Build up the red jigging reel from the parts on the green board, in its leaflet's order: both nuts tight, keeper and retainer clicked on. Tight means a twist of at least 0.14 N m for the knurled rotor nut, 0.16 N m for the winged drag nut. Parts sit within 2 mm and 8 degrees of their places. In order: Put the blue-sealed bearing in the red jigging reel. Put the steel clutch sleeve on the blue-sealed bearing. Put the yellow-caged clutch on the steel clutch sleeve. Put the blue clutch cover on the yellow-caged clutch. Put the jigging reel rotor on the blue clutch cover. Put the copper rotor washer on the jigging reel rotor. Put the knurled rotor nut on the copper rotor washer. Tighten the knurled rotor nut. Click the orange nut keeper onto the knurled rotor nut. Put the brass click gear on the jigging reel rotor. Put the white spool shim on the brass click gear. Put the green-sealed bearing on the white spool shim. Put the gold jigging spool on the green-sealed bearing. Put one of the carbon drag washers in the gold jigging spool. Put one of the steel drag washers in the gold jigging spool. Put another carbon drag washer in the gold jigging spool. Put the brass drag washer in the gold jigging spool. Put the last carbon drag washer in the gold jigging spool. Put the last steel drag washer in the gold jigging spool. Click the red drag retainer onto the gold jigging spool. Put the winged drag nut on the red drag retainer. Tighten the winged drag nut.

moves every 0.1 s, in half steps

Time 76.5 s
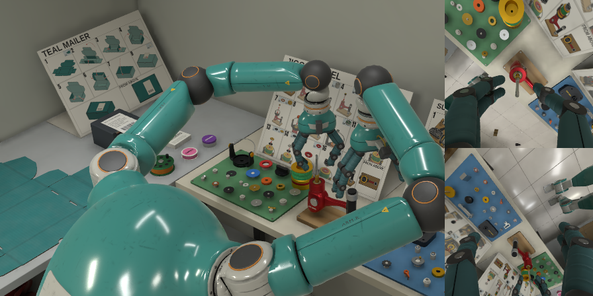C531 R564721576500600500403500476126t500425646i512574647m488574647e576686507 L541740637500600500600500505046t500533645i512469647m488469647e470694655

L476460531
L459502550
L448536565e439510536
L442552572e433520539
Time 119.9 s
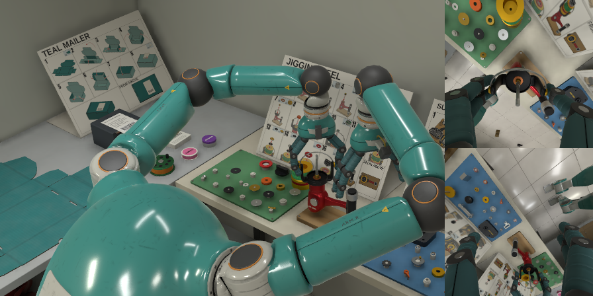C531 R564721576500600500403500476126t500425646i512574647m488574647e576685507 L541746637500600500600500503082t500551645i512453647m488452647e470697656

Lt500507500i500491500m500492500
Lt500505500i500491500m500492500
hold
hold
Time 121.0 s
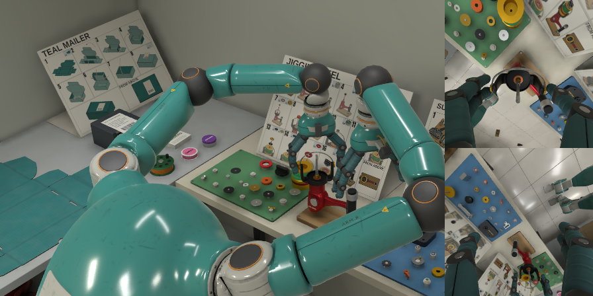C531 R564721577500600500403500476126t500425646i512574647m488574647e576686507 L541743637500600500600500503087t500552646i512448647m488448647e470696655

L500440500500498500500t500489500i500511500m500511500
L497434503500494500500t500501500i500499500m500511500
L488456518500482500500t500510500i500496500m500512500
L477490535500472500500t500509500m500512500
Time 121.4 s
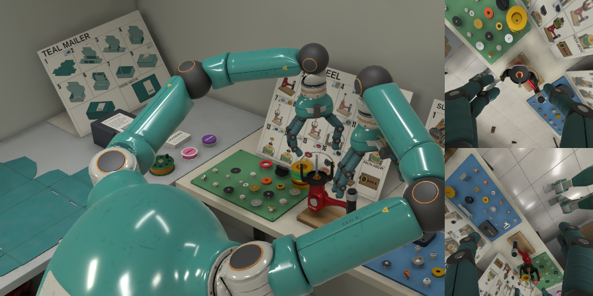C531 R564721576500600500403500476126t500425646i512574647m488574647e576685507 L539733639500600500599500512079t500552646i512450647m488462647e469691654

L472510543500466500500m500512500
L471514546500464500500m500512500
L470516544500466500500t500491500i500503500m500501499
L472518543500466500500t500485500i500508500m500502499
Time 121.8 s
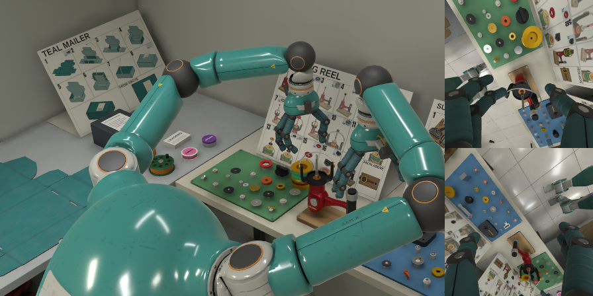C531 R564721576500600500403500476126t500425646i512574647m488574647e576686507 L533736649501600500593499538072t500550646i512451647m488471646e461692659

L474522542501466502500t500490500i500507500m500504500
L474524542501464502500t500489500i500512500m500504501e469504514
L474528538500464500500t500489500i500512500m500504501e467506515
L473530536500466500500t500488500i500512500m500502500e469508514
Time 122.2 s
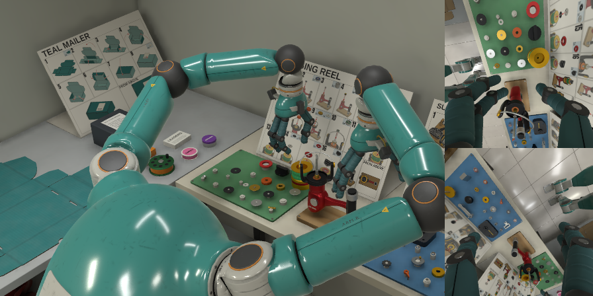C531 R564721576500600500403500476126t500425646i512574647m488574647e576686507 L527742658500600500579500561048t500535646i512464647m488475647e454694663

L475536535500466500500t500488500i500512500
L481538533500466500500t500497499i500502499m500503499
L481542529500466500500t500493498i500506499m500506498
L484546525500466500500t500499500i500502500m500501500
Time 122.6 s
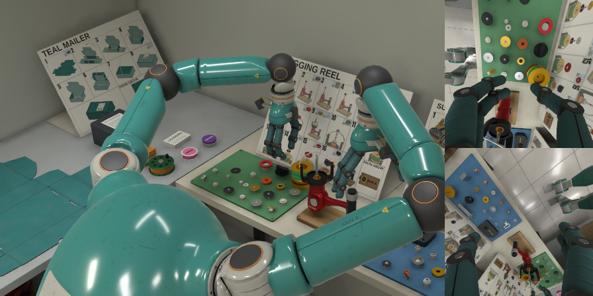C531 R564721576500600500403500476126t500425646i512574647m488574647e576686507 L522750665500600500560500580034t500526645i512472646m488479646e448697665

L485548523500466500500t500494499i500505499m500502499
L488548518500466500500t500499501i500502501m500497501
L491550514500464500500t500498500i500502500m500499500
L494550511500466500500t500494498i500505499m500504499
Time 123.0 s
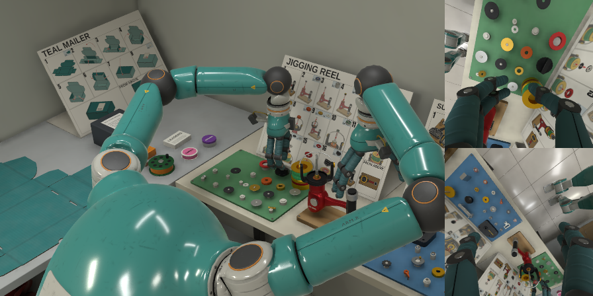C531 R564721576500600500403500476126t500425646i512574647m488574647e576686507 L520760669500600500540500592031t500524645i512475647m488478646e445701667

L494546507500466500500t500501500i500502500m500498500
L495540504499466498500t500502501
L497534503500466500500
L499528503500464500500
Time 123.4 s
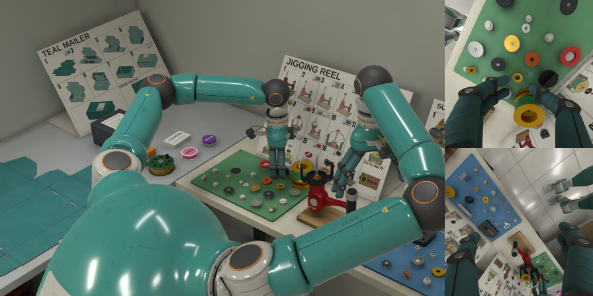C531 R564721576500600500403500476126t500425646i512574647m488574647e576686507 L519770670500600500511500599031t500525646i512477647m488477646e445705668

L500522500500464500500
L500516500500468500500
L502508499500482500500e502498499
Le504494499
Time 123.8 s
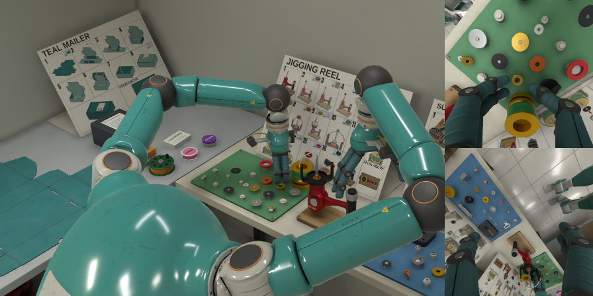C531 R564721576500600500403500476126t500425646i512574647m488574647e576686507 L519773670500600500493500600031t500525646i512477647m488477646e445706668

L500500500
hold
hold
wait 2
L499516498
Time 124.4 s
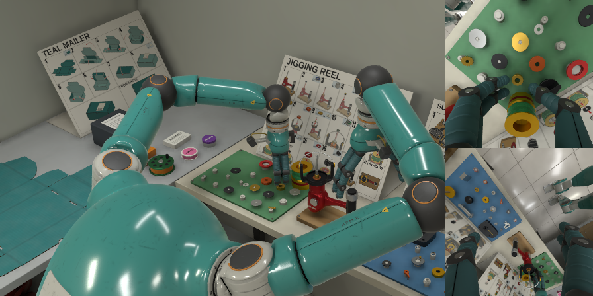C531 R564721576500600500403500476126t500425646i512574647m488574647e576686507 L519773670500600500493500600031t500525646i512477647m488477646e445705668

L497532499
L498534501500498500500
L500524500
L500514500
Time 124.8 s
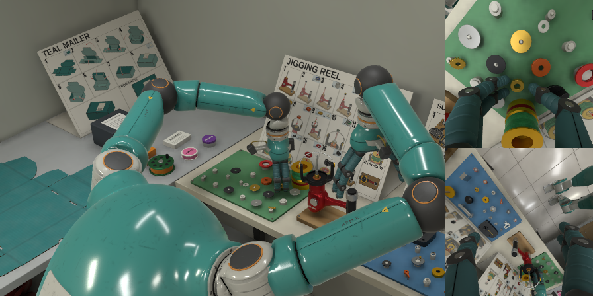C531 R564721577500600500403500476126t500425646i512574647m488574647e576686507 L519779670500600500492500600031t500525646i512477647m488477646e445708668

hold
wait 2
Lt500495500i500505500m500504500
hold
Lt500495500i500505500
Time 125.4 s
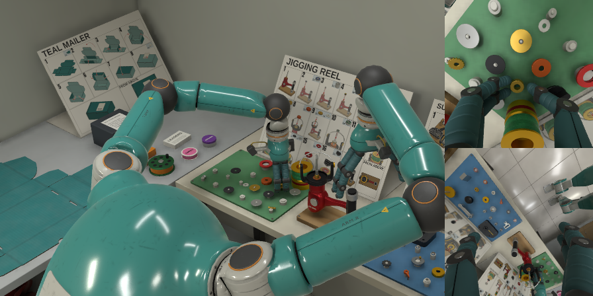C531 R564721576500600500403500476126t500425646i512574647m488574647e576686507 L519779670500600500492500600024t500521646i512480646m488480646e445708668

Lt500495500i500505500m500504501
L499504498t500495500i500505500
Lt500495500i500505500m500504500
Lt500497500i500505500m500506500
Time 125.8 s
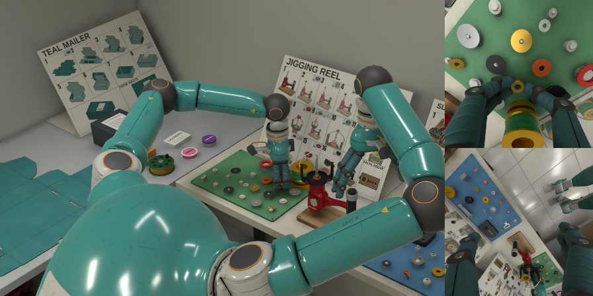C531 R564721576500600500403500476126t500425646i512574647m488574647e576686507 L519779670500600501492499600017t500518646i512484647m488483647e445708668

Lt500500499i500500499m500503500
Lt500495498i500503499m500502499
Lt500492497i500505498m500504498
Lt500489497i500507498m500505498
